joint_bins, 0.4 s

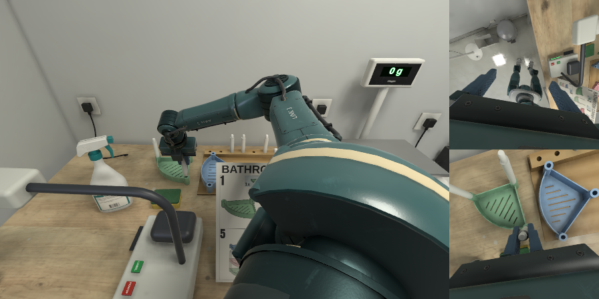R joints 97 65 -117 85 -109 67 88, 511 -503 111, 19 -34 -92, -86 -50 0, 17. L joints 152 19 -121 79 -34 100 -132, 403 106 516, 0 0 -100, 0 -100 0, 110. Torso joints 502. Base. Head -58 34. Camera 76 -75 568, 43 -70 -57, -85 -52 0

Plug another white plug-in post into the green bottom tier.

120 125 127 122 127 120 129 0 128 128 128 128 128 128 128 255 128 128 128 128 128 128
